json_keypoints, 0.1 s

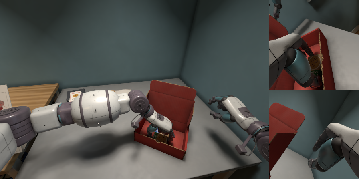R 697 -322 198, 74 19 -65, 62 17 76, 15, tips 22 33 153, 23 83 155, 9 54 93. L 626 -87 39, 5 -2 -100, 5 100 -2, 48, tips 22 -12 153, 21 -106 154, 9 -55 79. Base. Head 5 34. Camera 228 8 600, 83 7 -56, 9 -100 0
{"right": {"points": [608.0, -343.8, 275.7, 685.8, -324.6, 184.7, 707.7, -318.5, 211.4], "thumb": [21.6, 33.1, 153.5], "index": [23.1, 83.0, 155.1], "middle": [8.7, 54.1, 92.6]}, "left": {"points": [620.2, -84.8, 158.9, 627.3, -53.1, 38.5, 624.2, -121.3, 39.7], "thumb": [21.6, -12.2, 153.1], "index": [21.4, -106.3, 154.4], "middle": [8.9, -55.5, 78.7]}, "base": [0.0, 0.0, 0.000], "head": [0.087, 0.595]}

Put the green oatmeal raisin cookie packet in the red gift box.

{"right": {"points": [608.0, -344.1, 275.5, 685.9, -324.8, 184.7, 707.5, -318.8, 211.0], "thumb": [21.5, 33.9, 152.7], "index": [23.3, 83.1, 155.2], "middle": [8.7, 54.1, 93.2]}, "left": {"points": [621.0, -84.6, 146.1, 628.1, -60.6, 25.8, 625.8, -113.5, 26.7], "thumb": [21.6, -23.9, 152.3], "index": [22.1, -93.9, 154.4], "middle": [8.9, -55.0, 79.5]}, "base": [0.1, 0.0, 0.000]}
